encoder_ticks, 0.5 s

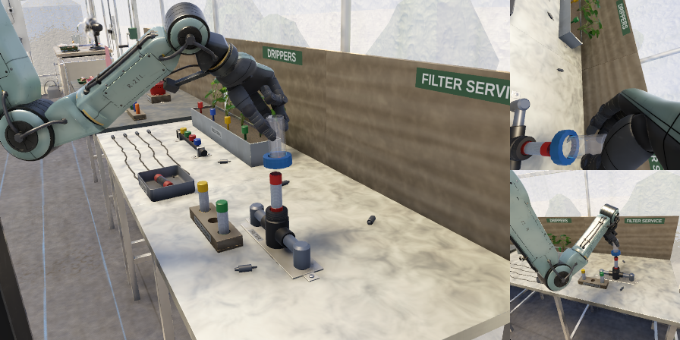R joints -15 9 116 26 -84 -75, 583 220 262, 53 -3 -85, 7 100 1, 28, tips 19 32 148, 31 79 150, 8 80 150, -14 51 67. Torso joints 832. Base. Camera 811 -627 500, -29 89 -35, 96 29 -5
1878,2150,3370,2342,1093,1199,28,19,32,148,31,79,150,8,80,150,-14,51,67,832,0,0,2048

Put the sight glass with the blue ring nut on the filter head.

1890,2137,3364,2347,1102,1183,14,21,49,144,29,69,147,7,72,147,-14,51,68,832,0,0,2048
